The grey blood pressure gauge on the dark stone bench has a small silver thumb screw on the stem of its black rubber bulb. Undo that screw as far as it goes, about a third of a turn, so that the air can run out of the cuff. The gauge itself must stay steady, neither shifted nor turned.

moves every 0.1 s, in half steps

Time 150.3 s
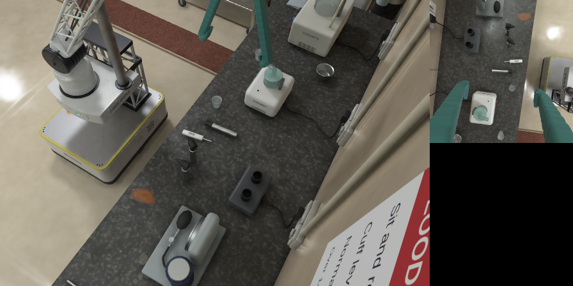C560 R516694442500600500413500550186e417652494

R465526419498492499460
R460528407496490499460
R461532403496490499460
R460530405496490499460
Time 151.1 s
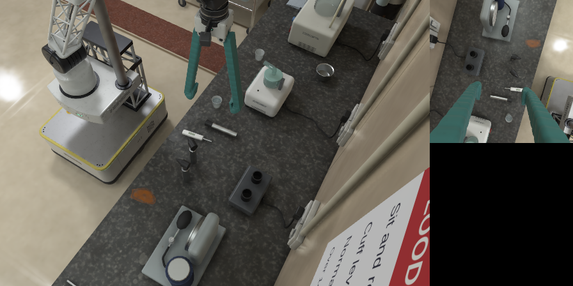C560 R499708402502600498407503536115e404650480

R460530407494490500460
R462528408494490500460
R462530406494490500460
R459530403494490498460
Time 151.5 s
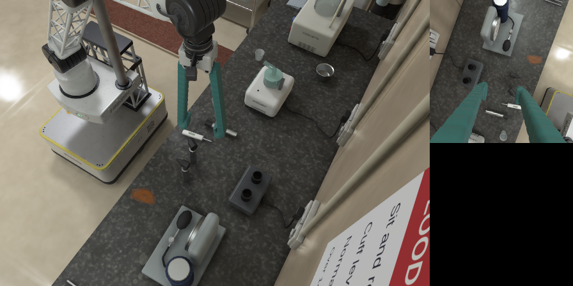C560 R491714382503600496404504529079e401652471

R459530405496490499500
R460532405496490501500
R463534404494490500500
R460530405494490500500
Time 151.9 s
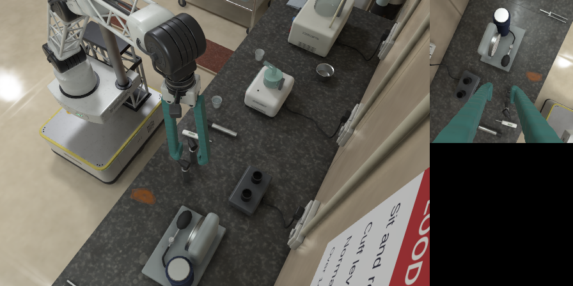C560 R484720365503600495403504522052e398656460

R460530405494490500500
R462534406496490501500
R460530407496490499500
R460532405496490499500
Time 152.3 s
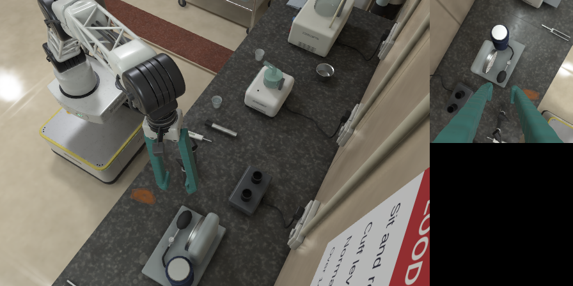C560 R475727344504600494401505515052e397663448

R460530405494490500500
R465530412494490500500
R470524426496492501500
R474518442496494501500
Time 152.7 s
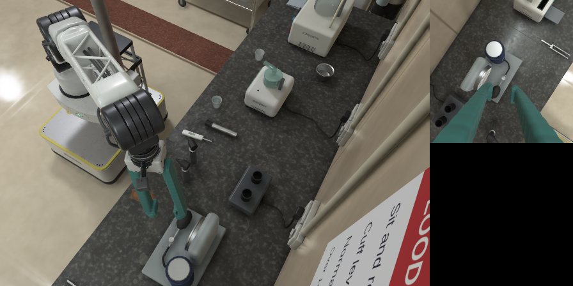C560 R467734324505600492400506507052e395672436

R484514459
R490504477498498499500
R497502489498498499500
hold
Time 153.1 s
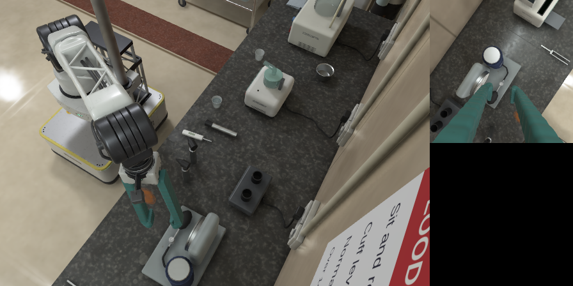C560 R465736320506599492400506505052e395675431

hold
hold
R502522499501500502481
R504548493503500503500
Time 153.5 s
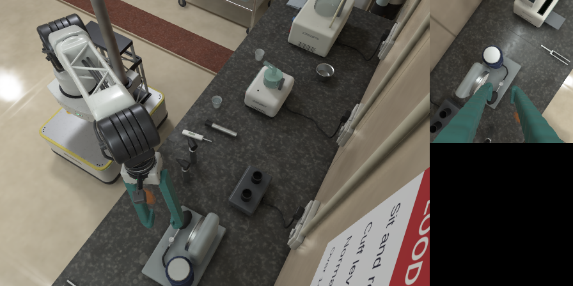C560 R465738320505600492400505505052e395675431

R507578487505500503500
R507588489503500503500
R509596490503500503500
R506594491503500503500
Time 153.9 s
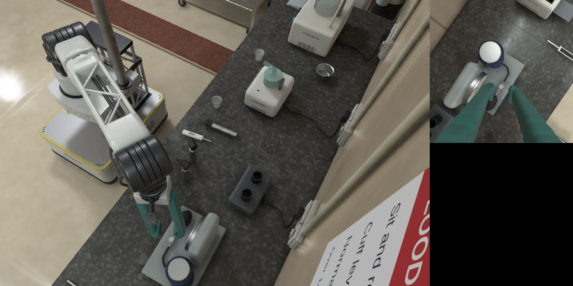C560 R467758317502600496400502505037e397679428

R504592493505500503500
R503582495503500503500
R503568497502500501500
R501552498502500501500
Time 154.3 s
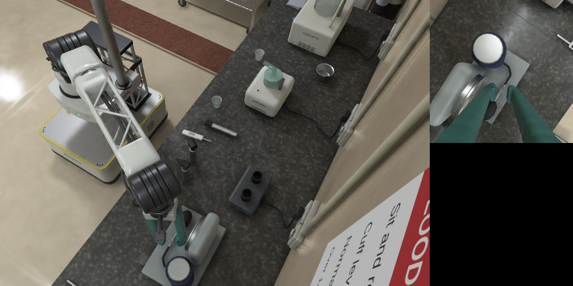C560 R468774316500600499400500505033e399683425

R498536499
R500526500
R499510502500500500500
hold
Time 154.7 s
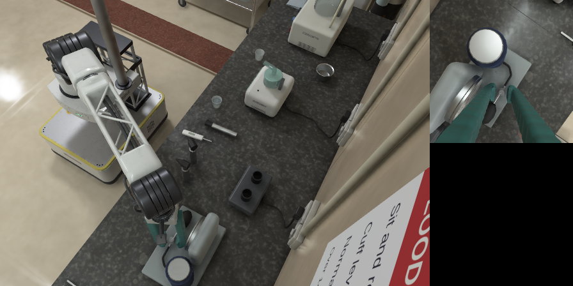C560 R468779316500600500400500505033e400684425

hold
hold
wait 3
R498498501
hold
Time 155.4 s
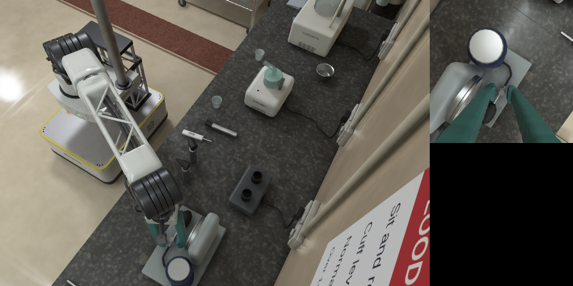C560 R468779316500600500400500505033e400684425

hold
R500498500
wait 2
R500500500500500500482
hold
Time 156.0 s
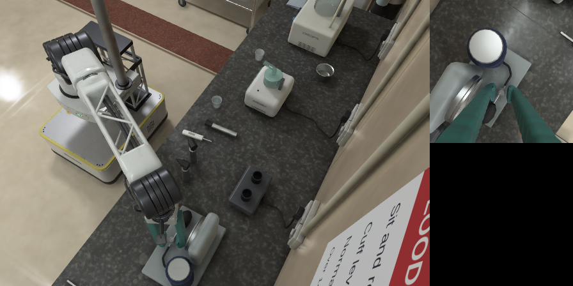C560 R468779316500600500400500505033e400684425

hold
hold
hold
hold
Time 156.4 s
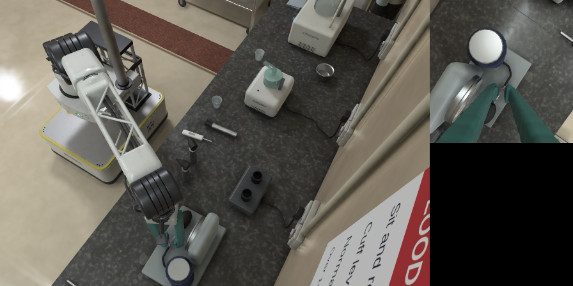C560 R468779316500600500400500505019e400684425

hold
R499498502500500500494
R499498502500512500500
R499498502500534500500
R499498502498552499500
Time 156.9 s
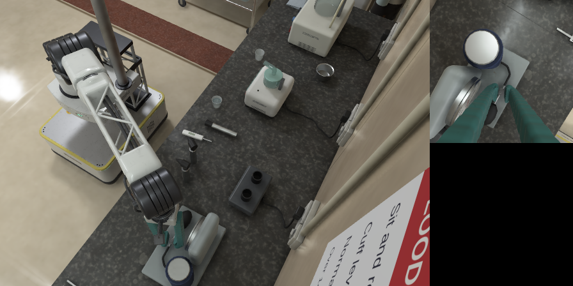C560 R468779316500600500401500517018e400684425

R500498500498558499500
R500498500500558500500
R500498500500556500500
R500498500499556502500
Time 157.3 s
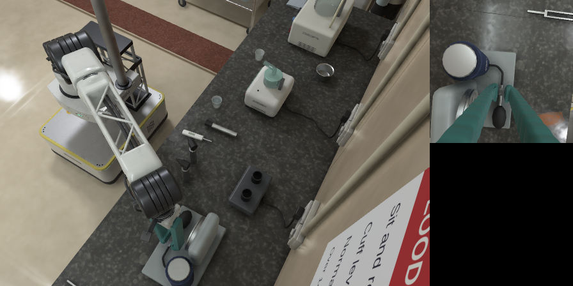C560 R467779316499600500417500555018e400684425

R500498500499558502500
R502498501500558500500
R500498500500558500500
R500498500498558499500
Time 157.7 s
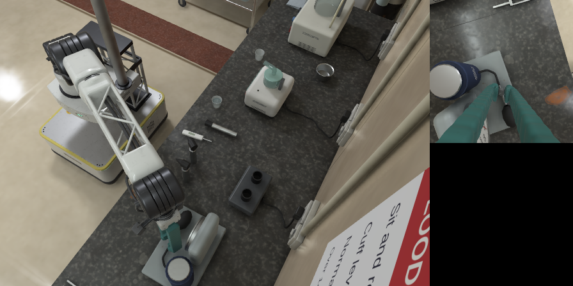C560 R467779316498600500442499582018e400685425

R500498500498558499500
R500498500498556499500
R500498500498556499500
R500498500498558499500
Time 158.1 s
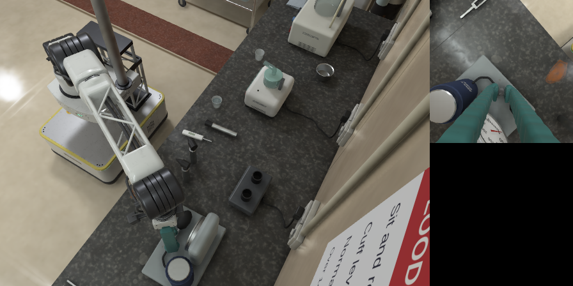C560 R467779316498600500486499599018e400685424

R500498500498558499500
R501498498498558501500
R501498498498558501500
R501498498498558501500
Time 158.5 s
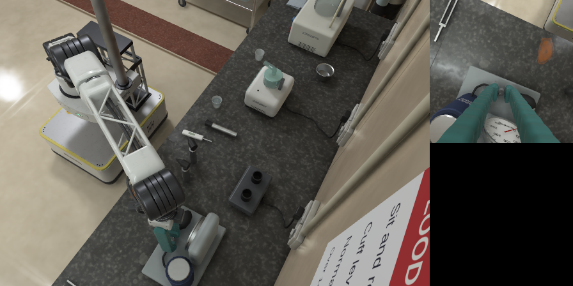C560 R467779317498600501528500596018e401686424

R500498500498556499500
R500498500500546500500
R500498500499536502500
R501498498499526502500
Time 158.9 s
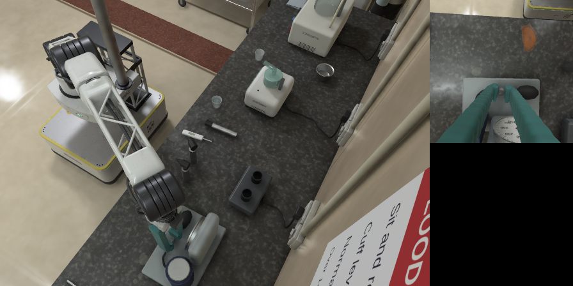C560 R467779317497600502558500581019e401687423

R498498499500520500500
R498498499500512500500
hold
hold
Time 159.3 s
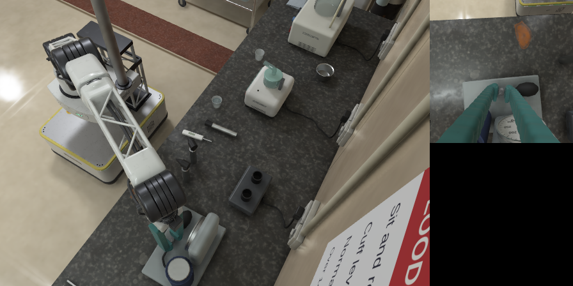C560 R467779317497600502565500576019e402688422

R498498499500502500510
hold
hold
hold
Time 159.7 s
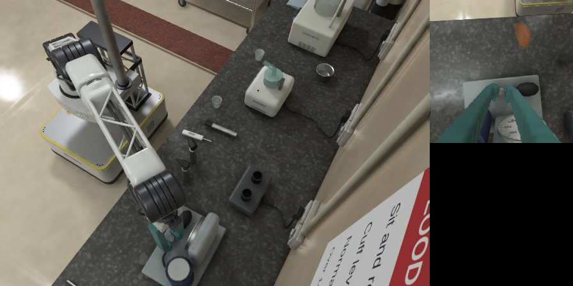C560 R467779316497600502566500575027e402688422

hold
hold
R500494500
R500482500
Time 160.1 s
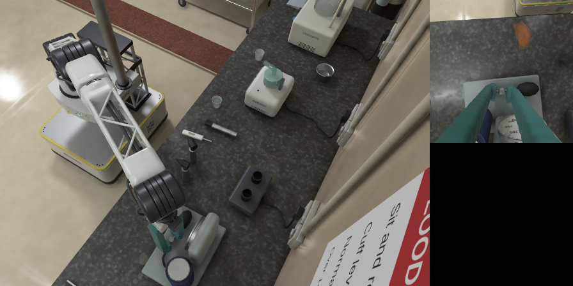C560 R467778316497600502566500575029e402688422

R500466500
R500446500
R499430502
R494420507
